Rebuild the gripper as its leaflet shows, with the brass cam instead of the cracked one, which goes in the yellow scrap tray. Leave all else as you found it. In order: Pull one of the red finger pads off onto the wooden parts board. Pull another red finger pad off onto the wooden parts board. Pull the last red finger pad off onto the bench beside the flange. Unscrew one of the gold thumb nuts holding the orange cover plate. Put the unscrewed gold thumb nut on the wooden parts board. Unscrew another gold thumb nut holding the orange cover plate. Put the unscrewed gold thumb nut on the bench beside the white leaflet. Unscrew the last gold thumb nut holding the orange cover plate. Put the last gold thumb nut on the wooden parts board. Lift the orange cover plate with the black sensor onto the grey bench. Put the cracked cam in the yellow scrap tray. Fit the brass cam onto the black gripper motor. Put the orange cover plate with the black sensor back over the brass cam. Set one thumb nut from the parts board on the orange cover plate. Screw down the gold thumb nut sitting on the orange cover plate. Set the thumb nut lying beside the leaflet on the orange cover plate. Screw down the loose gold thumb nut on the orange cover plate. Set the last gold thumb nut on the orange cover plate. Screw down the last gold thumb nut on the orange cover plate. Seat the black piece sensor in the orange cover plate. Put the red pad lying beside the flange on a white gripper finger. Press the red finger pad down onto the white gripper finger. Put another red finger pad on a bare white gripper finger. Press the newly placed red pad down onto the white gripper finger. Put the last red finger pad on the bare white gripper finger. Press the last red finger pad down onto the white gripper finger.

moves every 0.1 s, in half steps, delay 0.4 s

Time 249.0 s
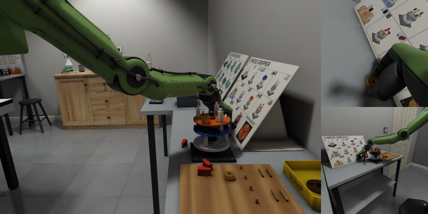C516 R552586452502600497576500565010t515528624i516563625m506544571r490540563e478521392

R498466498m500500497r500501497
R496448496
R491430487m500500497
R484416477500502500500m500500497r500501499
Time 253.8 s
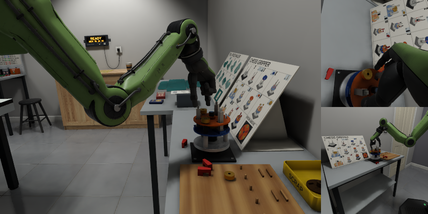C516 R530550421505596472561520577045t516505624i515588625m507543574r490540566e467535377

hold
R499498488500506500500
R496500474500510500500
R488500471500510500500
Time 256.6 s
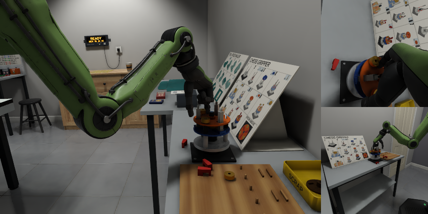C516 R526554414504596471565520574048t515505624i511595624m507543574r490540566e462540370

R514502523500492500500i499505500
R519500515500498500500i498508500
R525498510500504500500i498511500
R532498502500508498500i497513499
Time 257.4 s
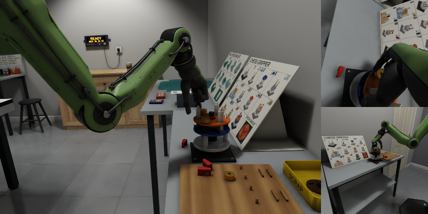C516 R525554422506596471556521580044t516506624i518585626m507543574r490540566e462538376

R486498479500506498500
R479500482500502500500i502494501
R475500488500498502500i502491501
R470500498500492502500i503490502
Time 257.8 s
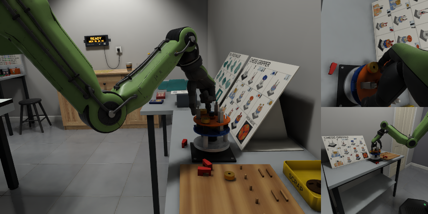C516 R529555418503596471563520575047t516505624i513593625m507543574r490540566e464538374

R469500512500486502500i505489502
R474502524500484502500i505494501
R488502531500484502500i504500500
R504502528500488500500i502503500
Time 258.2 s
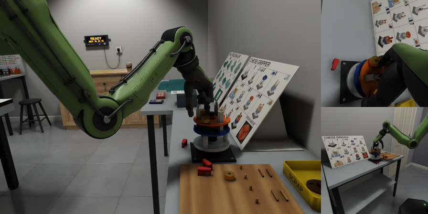C516 R526554414503596471565520574047t515505624i512593624m507543574r490540566e462540370

R514500523500492500500i499505500
R521500518500498500500i498507500
R525500512500504500500i498509499
R528500500500508500500i497509499
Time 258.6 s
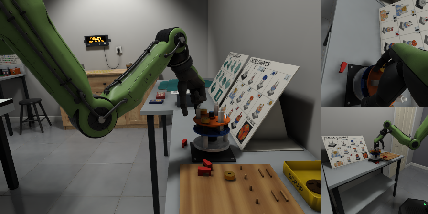C516 R522554419506596471557520580042t516505624i517582626m507543574r490540566e459540373

R529500488500512500500i497507499
R518500479500514500500i497502499
R506498474500512498500i498500500
R494498475500510498500i499497500
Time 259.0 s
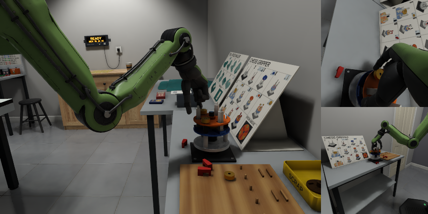C516 R526554422505596471557521579046t516506624i517590625m507543574r490540566e463538376

R486500479500506500500i501496501
R479502482i502494501
R475502488500498500500i503492501
R470502498498492502500i503490501
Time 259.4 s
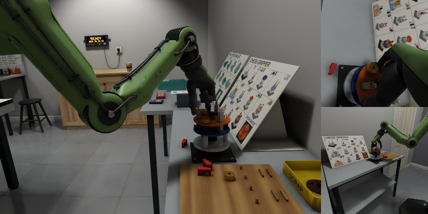C516 R529554418504596471563520575048t516505624i514593625m507543574r490540566e464538374

R469502510498486502500i505489502
R474502524500484502500i505494501
R490502531500486502500
R506502529500488502500i501503500
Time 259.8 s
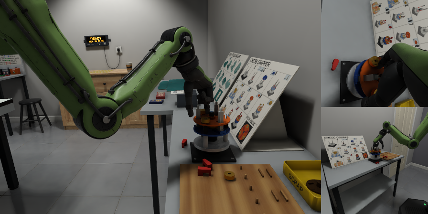C516 R526554414504596472565519574047t515505624i512593624m507543574r490540566e462540370

R514500523500492500500i499506500
R521500518500498500500i498509500
R525498512500504500500i498510499
R530500500500508498500i497511499
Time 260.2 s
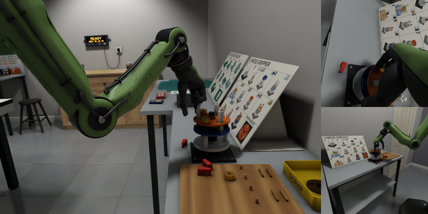C516 R522554418506596471557520579041t516505624i517580626m507543574r490540566e459540373

R529500490500510498500i497508499
R517500489500508500500i496503499
R504498494i499498500
Ri500496500
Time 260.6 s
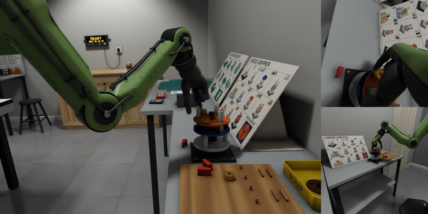C516 R525554422505596471556521580045t516506624i518588626m507543574r490540566e462538376

Ri501496501
hold
R501500488500506500500i501497501
R500500480500510500500i501497500
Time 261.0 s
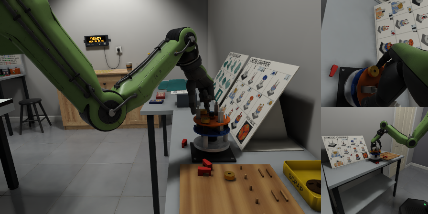C516 R528554420504596471560521577047t516505624i514591625m507543574r490540566e464537375

R494500477500508500500i501496500
R486502477500506500500i501494500
R477502482500502500500
R471500488500496500500i501491501
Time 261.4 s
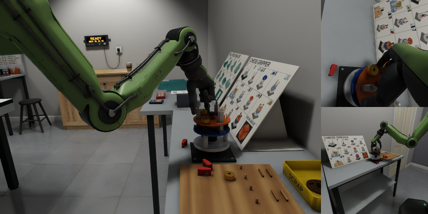C516 R529554418504596471563520575047t516505624i515592625m507543574r490540566e464538374

R468500500500492502500i503491501
R469500512500488502500i504492501
R480502525500486502500i504498501
R494502528500486500500i501502501
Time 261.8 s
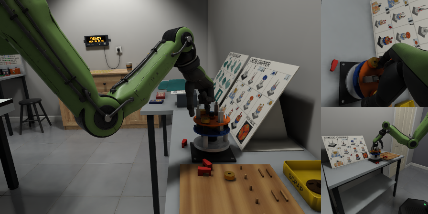C516 R527555415503596471565520574047t515505624i512592624m507543574r490540566e463539371

R506500527500488500500i500505500
R512500523500492500500i499507500
R521498518500498500500i498509499
R527498512500504500500i498510499
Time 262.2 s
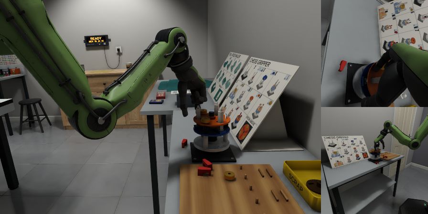C516 R522555417505596472559520578042t516505624i516581626m507543574r490540566e459540372

R530500500500508500500i497511499
R527500488500512498500i496506499
R518500479500514498500
R506498476500512500500
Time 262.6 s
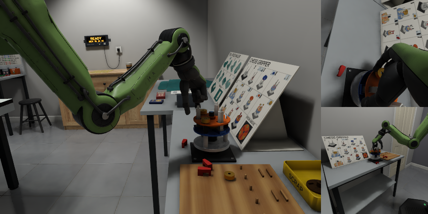C516 R525554422506596471556521580044t516506624i517587626m507543574r490540566e462538376

R494500475500510500500i501497500
R486500479500506500500i501495501
R479500482i502493501
R473500488500498500500i503491501
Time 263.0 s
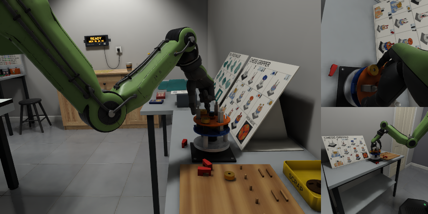C516 R529555419504596471562520576047t516505624i513593625m507543574r490540566e464538375

R470502500500492500500i504489501
R469502512498486502500i505489502
R478502524498484502500i505496501
R492502529500486502500
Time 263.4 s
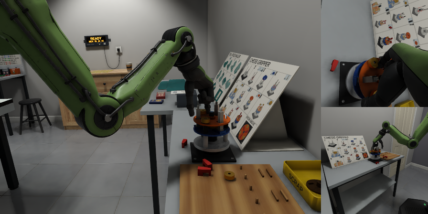C516 R527554415503596472565520574048t515505624i512595624m507543574r490540566e463539371

R506502527500490500500i500504500
R512500523500492500500i498507500
R519498517500498500500
R527498512500504500500i497509499
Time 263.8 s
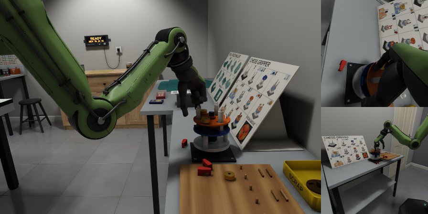C516 R522554417506596471559520579042t516505624i517582626m507543574r490540566e459540372

R530500500500508500500i497509499
R529500488500512498500i496506499
R518500477500514498500
R506498476500512500500i499499500
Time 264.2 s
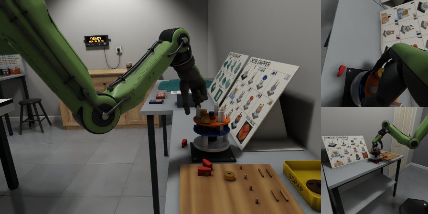C516 R524555421506596471555521581043t516506624i517584626m507543574r490540566e461539376

R494500477500510500500i501497500
R486500479500506500500i501496500
R479500480i502494501
R473500488500498500500i503491501
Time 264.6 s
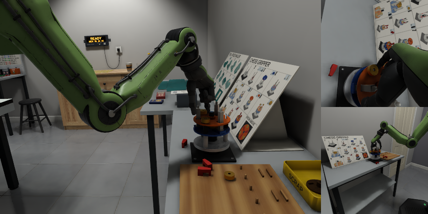C516 R529554418504596471562520575047t516505624i513592625m507543574r490540566e464538374

R470500500500492500500i504489502
R469500512498488502500i505489501
R478502524498484502500i505496501
R490502531500484500500
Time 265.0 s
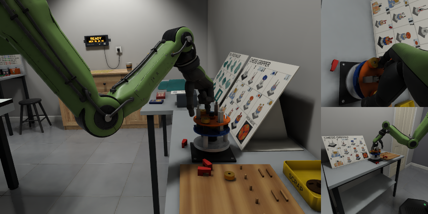C516 R527555415503596471565520574048t515505624i512595624m507543574r490540566e463539371

R502500530500486500500i500504500
R506500529500488500500i498506500
R504500520
R501500510500498500500i498504500
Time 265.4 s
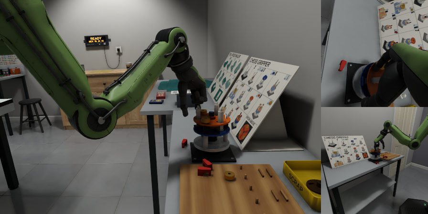C516 R522555418506596471557520579042t516505624i517582626m507543574r490540566e459540373

R500500502
hold
hold
hold
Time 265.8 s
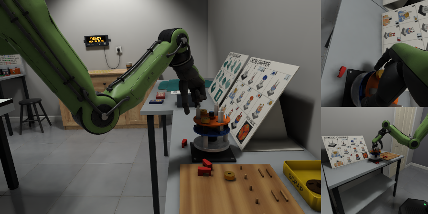C516 R523555422507596472553520582045t516506624i515588626m507543574r490540566e460539376

R500486500t499510501i500494500
R500472500t499514501i500490500
R502466500502502500500i500490499
R506472502504508500500t500509500i500490500
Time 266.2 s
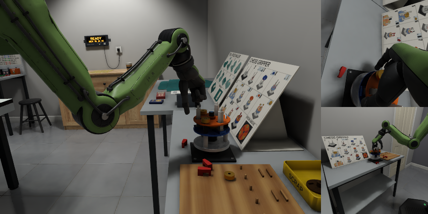C516 R523555422507596472553520582045t516505624i515589626m507543574r490540566e460539376

R512484505510516499500t500498500i500498500
R518494505514524499500t501503499i501494500m500500499r500500499
R520500506518530499500t500503500i500494500m500500501r499500500
R522504506518530497500r499500500
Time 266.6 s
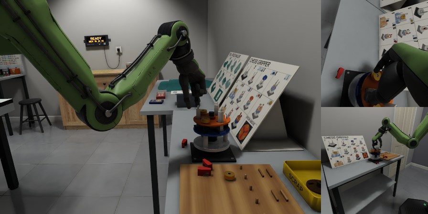C516 R523549422507596473554519582028t515518625i515579625m507543574r490540566e462538377

R520506506520528498500t500502500m500500501r500500501
R520504506520528500500t501508499i501492499m500501498r501500499
R518508505518526499500t500501500i500500499m500501500r501500500
R514512503514520499500i500501500
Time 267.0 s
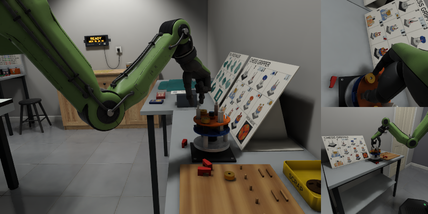C516 R527548424503599484570509570020t515522625i515571626m507543574r489540566e463538376

R508518503508510501500
R504522500
R500524500
R500522500
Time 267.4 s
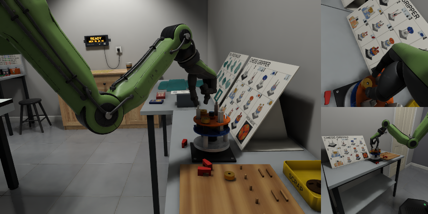C516 R531550425502600495581501558015t515526624i515567625m507544573r490540566e463538374

R500518500
R500514500
hold
hold
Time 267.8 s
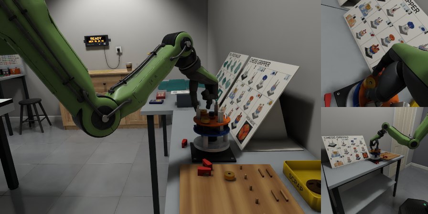C516 R531554426502600497583500556018t515524625i515570626m507544574r490540566e461540372

hold
Rt500506500i500494500
hold
Rt500506500i500494500
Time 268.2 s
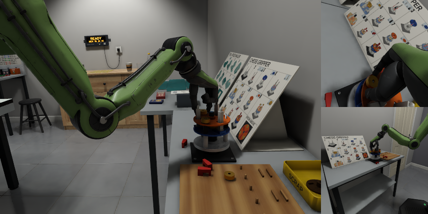C516 R531557426502600497583500556018t515524625i515570626m507544574r490540566e460540371

Rt500505500i501494500
Rt500502499i500496499
Rt500506498i501493498m500500499r500500499
R500502500t501511496i502489496m500500497r500500497
Ri502488496
R498500500t501512497m500500497r500500497
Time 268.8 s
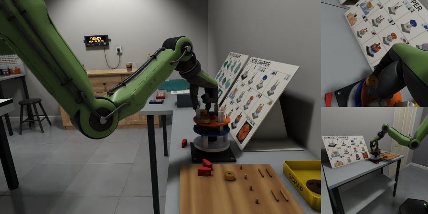C516 R531556426502600497583500556010t515529625i515565626m507544574r490540566e460540371

Rm500500497r500500497
Rm500500497r500500497
Rm500500497r500500497
hold
Rm500500497r500501497
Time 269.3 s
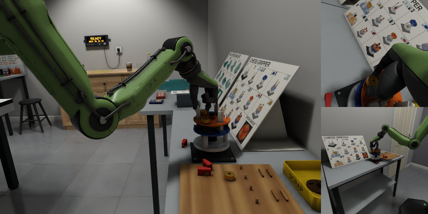C516 R531557426502600497583500556009t515530624i516564625m507544571r490540563e460540371

Rt501508498i501492498m500500501r500500501
Rt500499500i500501500m500500503r500500503
Rt500495500i501505500m500500504r500499504
Rt496496500i504504500m500500504r500499503
Rt490499500i509500500r500500503
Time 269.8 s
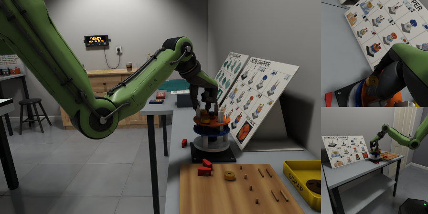C516 R531557426502600497583500556009t515530624i515564625m507544567r490541558e460540371

Rt486504500i513495500m500500502r500500502
Rt487507500i512493500m500501502r500500502
Rt494508500i506493500
Rt502510500i499491499r500500501
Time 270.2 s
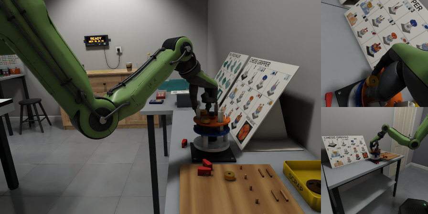C516 R531557426502600497583500556015t511526624i520568625m507544572r490540563e460540371

Rt508511499i495490498m500500501r500500501
Rt509507500i494492498
Rt509506499r500500501
Rt509505499i495494497m500500501
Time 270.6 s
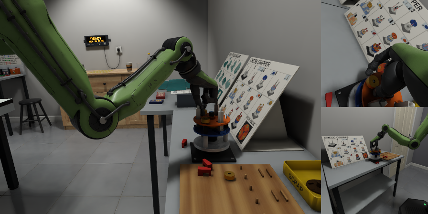C516 R531557426502600497583500556005t499533624i531561626m507545573r490540565e460540371

Rt509506498i495494497
Rt510506498i494494497
Rt511507498i494494497
Rt512508497i494493497
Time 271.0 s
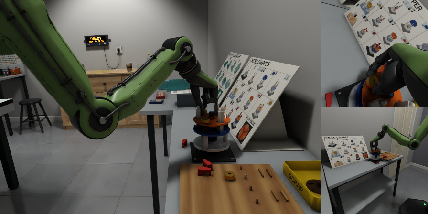C516 R531557426502600497583500556002t503535625i527559626m507545574r490540566e460540371

Rt511509497i494492497r500500501
Rt510510497
Rt505500500i497500500
Rt503498500i499502500
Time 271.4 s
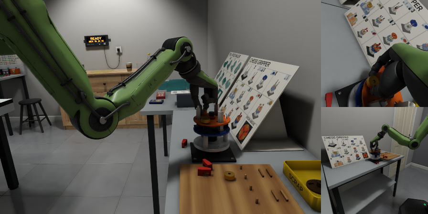C516 R531557426502600497583500556007t508531624i521563626m507545575r490540566e460540371

Rt502496500i499504500
Rt499497500i501503500
Rt493498500i507501500
Rt486503500i513497500
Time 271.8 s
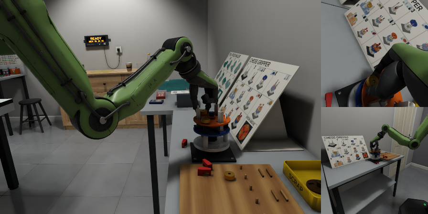C516 R531557426502600497583500556011t515529625i515565626m507545575r490540567e460540371

Rt484507500i514493500
Rt490508499i510492499
Rt499509499i502492499
Rt506510499i496490498
